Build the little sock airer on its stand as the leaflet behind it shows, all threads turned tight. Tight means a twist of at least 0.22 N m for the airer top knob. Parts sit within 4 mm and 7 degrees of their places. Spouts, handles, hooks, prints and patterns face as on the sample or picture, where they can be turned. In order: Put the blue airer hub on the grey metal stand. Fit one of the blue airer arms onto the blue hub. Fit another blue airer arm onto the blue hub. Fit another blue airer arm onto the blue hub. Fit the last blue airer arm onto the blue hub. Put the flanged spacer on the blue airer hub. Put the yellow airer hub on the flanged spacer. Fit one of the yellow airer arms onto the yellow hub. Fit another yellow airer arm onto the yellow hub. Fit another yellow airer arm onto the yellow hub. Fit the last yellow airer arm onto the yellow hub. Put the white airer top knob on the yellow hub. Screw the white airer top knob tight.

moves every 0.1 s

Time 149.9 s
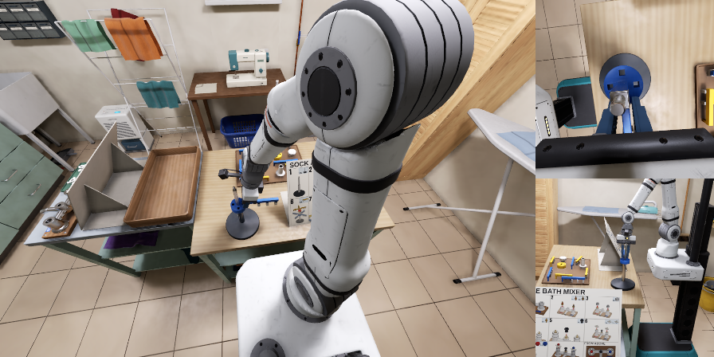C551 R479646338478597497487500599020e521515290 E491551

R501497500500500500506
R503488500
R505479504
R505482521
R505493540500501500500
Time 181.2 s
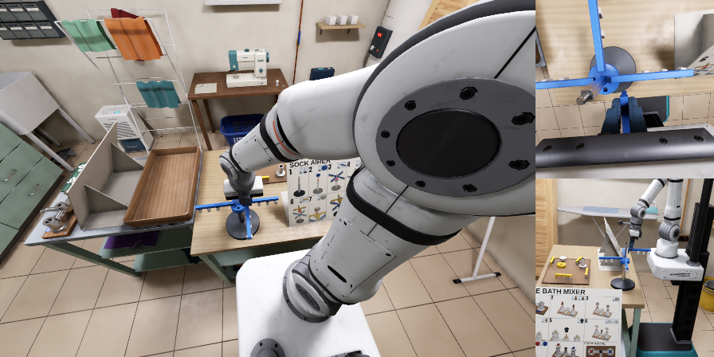C551 R482634331500600509599499514011e529513275 E491551

R500500500
R499500500
R493501500
R487502499
R483504499500500501500
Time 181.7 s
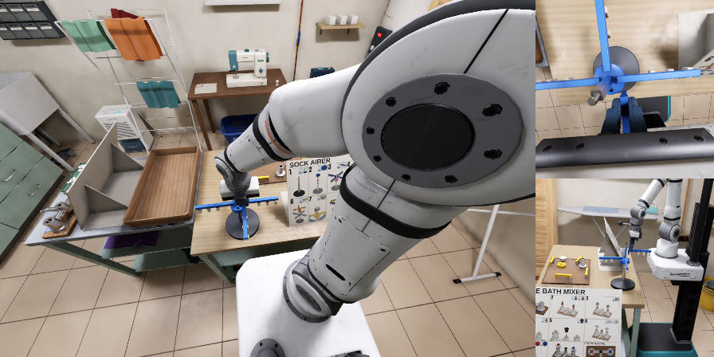C551 R479635331500600509599499514011e527513276 E491551

R482506499
R486507499
R490508500
R496507500
R499506500
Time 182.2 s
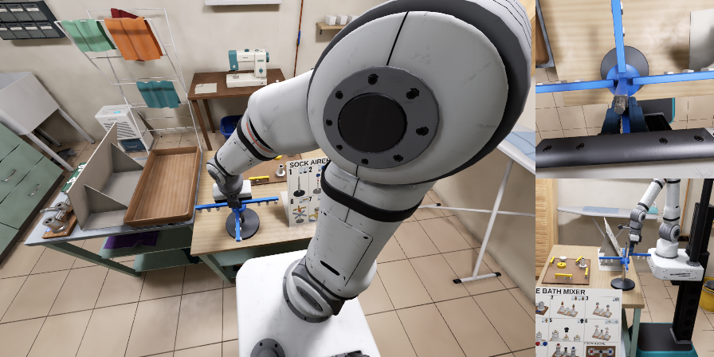C551 R474639331499600510599500514011e522514281 E491551

R500507500
R500508500
R500510500501500500500
R500513500502500500500
R500515500502500500500
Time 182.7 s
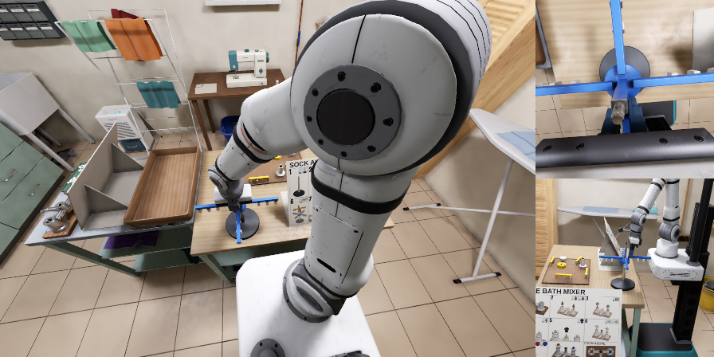C551 R473643331499599512599500514011e519514283 E491551

R500516500
R500512500
hold
hold
R500501500
